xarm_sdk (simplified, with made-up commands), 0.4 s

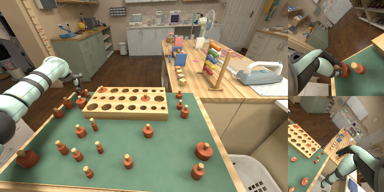R 464 -98 433, 0 0 -100, 100 0 0, 81, tips 13 -10 103, 18 89 104, 3 90 105. L 746 458 53, 0 1 -100, -93 -36 0, 4, tips 12 -29 105, 20 -45 106, 6 -46 106. Base. Head 7 20. Camera 239 13 409, 79 12 -60, 12 -99 -4
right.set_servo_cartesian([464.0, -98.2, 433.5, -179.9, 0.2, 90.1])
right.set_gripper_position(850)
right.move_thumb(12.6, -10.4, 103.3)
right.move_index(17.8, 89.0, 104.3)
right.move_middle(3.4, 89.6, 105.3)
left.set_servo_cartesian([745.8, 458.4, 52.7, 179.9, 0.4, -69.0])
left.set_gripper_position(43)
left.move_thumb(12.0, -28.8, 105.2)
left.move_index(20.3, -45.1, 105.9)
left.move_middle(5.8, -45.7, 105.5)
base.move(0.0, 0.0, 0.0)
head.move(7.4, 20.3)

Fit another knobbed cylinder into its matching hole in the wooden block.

right.set_servo_cartesian([463.4, -98.2, 433.8, -179.9, 0.2, 90.1])
left.set_servo_cartesian([745.3, 422.1, 117.0, 179.8, 0.3, -74.3])
left.set_gripper_position(0)
left.move_thumb(13.1, -36.4, 102.4)
left.move_index(19.5, -42.2, 104.6)
left.move_middle(4.8, -43.9, 104.1)
base.move(0.2, 0.0, 0.0)
head.move(7.3, 20.3)
